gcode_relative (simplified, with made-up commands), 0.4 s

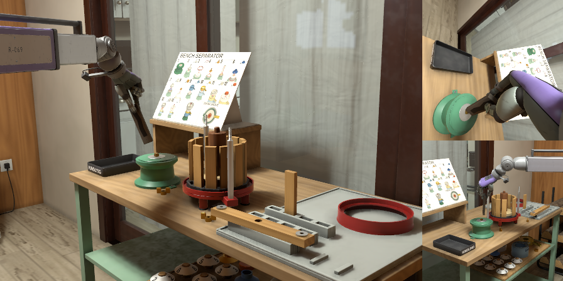R 678 468 255, 28 -25 -93, 65 76 -1, 7, tips 15 37 122, 23 60 122, 6 59 123, -8 28 64, -17 31 57. Base. Camera -13 -948 456, 56 80 -20, 82 -58 -2

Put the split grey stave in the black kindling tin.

G91 G1 X-10.9 Y96.9 Z-37.0 A-4.4 B-5.6 C23.7 S0.0
